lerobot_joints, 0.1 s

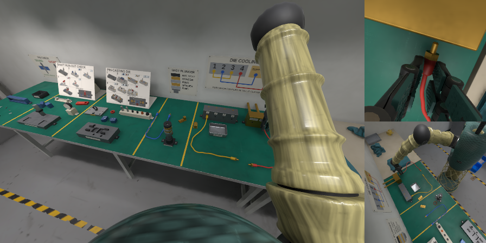R joints 122 5 -42 96 48 -44 -48, 675 -617 63, -1 -1 -100, -34 -94 2, 16. Torso joints 618. Base. Camera 133 -8 672, 73 -7 -68, -9 -100 0
{"j1.pos": 122.3, "j2.pos": 5.2, "j3.pos": -42.1, "j4.pos": 95.8, "j5.pos": 48.1, "j6.pos": -44.1, "j7.pos": -48.4, "grip.pos": 14, "t1.pos": 618.1, "forward.pos": 0.0, "left.pos": 0.0, "turn_left.pos": 0.0}

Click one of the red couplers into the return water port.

{"j1.pos": 121.8, "j2.pos": 5.2, "j3.pos": -42.1, "j4.pos": 94.6, "j5.pos": 47.9, "j6.pos": -44.7, "j7.pos": -47.4, "grip.pos": 0, "t1.pos": 618.1, "forward.pos": 0.0, "left.pos": 0.0, "turn_left.pos": 0.0}
